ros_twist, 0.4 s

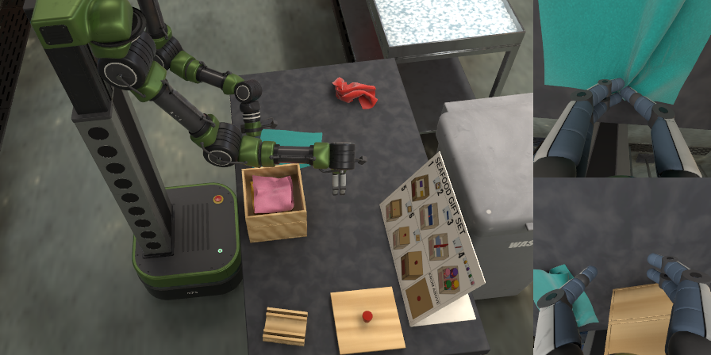R 617 -271 102, 0 0 -100, -8 -100 0, 69, tips 0 -44 145, 12 43 147, -12 43 146. L 363 -41 22, 1 0 -100, 2 -100 0, 0, tips 0 6 147, 12 -5 147, -12 -7 147. Base. Camera 404 -1271 1566, -1 58 -81, 99 -8 -7

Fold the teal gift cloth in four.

right_twist: {linear: {x: 0.000, y: 0.000, z: 0.000}, angular: {x: 0.00, y: 0.00, z: 0.00}}
right_gripper: {position: 0.070}
right_thumb: {thumb_x: 0.000, thumb_y: 0.000, thumb_z: 0.000}
right_index: {index_x: 0.000, index_y: 0.000, index_z: 0.000}
right_middle: {middle_x: 0.000, middle_y: 0.000, middle_z: 0.000}
left_twist: {linear: {x: -0.040, y: 0.000, z: 0.001}, angular: {x: 0.00, y: 0.00, z: 0.00}}
left_gripper: {position: 0.000}
left_thumb: {thumb_x: 0.000, thumb_y: 0.000, thumb_z: 0.000}
left_index: {index_x: 0.000, index_y: 0.000, index_z: 0.000}
left_middle: {middle_x: 0.000, middle_y: 0.000, middle_z: 0.000}
cmd_vel: {linear: {x: 0.000, y: 0.000}, angular: {z: 0.000}}
